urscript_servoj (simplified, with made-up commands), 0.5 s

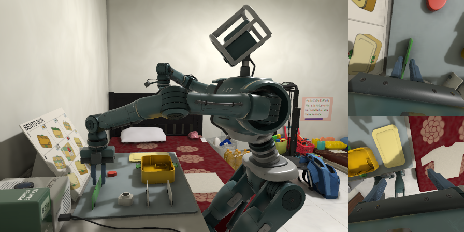R joints 114 70 -89 124 -70 104 -123, 340 -281 240, 0 0 -100, 0 -100 0, 110. L joints 96 12 -120 52 -66 71 -55, 603 130 45, 0 -1 -100, -100 0 0, 20. Torso joints 303. Base. Camera 451 1020 422, -13 -98 -16, -99 12 1
right: servoj([1.9817, 1.2173, -1.5605, 2.1635, -1.2244, 1.8147, -2.1518])
right: rq_move(0)
left: servoj([1.6756, 0.2162, -2.0941, 0.9120, -1.1606, 1.2457, -0.9680])
left: rq_move(210)
set_torso([0.303])
set_base([0.000, 0.000, 0.0000])

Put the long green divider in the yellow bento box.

left: servoj([1.6792, 0.2172, -2.0929, 0.9136, -1.1601, 1.2491, -0.9677])
left: rq_move(255)
set_base([0.000, 0.000, 0.0001])
